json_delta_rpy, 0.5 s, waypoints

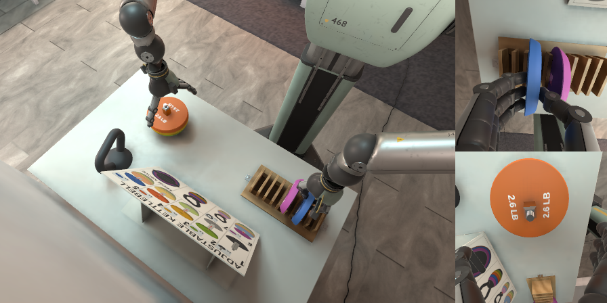R 344 -441 148, 3 14 -99, -97 25 0, 126, tips 0 -93 133, 23 92 135, 0 92 135, -23 91 135. L 440 82 139, 0 1 -100, -16 -99 -1, 12, tips 0 16 144, 23 -13 146, 0 -13 147, -23 -13 146. Base. Camera 761 -92 899, -42 -13 -90, -41 91 6

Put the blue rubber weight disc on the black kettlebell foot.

{"right": {"position": {"x": 24.4, "y": 72.8, "z": 32.0}, "rotation": {"roll": 20.6, "pitch": -4.4, "yaw": -0.1}, "thumb": {"thumb_x": 0.0, "thumb_y": -0.5, "thumb_z": -0.6}, "index": {"index_x": 0.0, "index_y": 0.1, "index_z": -0.6}, "middle": {"middle_x": 0.0, "middle_y": 0.1, "middle_z": -0.2}, "ring": {"ring_x": 0.0, "ring_y": 0.3, "ring_z": -0.4}}, "left": {"position": {"x": 0.6, "y": -0.6, "z": 47.9}, "rotation": {"roll": -0.2, "pitch": 0.0, "yaw": 0.0}, "grip": 0.00, "thumb": {"thumb_x": 0.0, "thumb_y": -32.1, "thumb_z": -19.5}, "index": {"index_x": 0.0, "index_y": 17.4, "index_z": -8.3}, "middle": {"middle_x": 0.0, "middle_y": 19.9, "middle_z": -9.2}, "ring": {"ring_x": 0.0, "ring_y": 20.0, "ring_z": -9.0}}, "base": {"forward": 0.1, "left": -0.1, "turn_left": 0.0}}
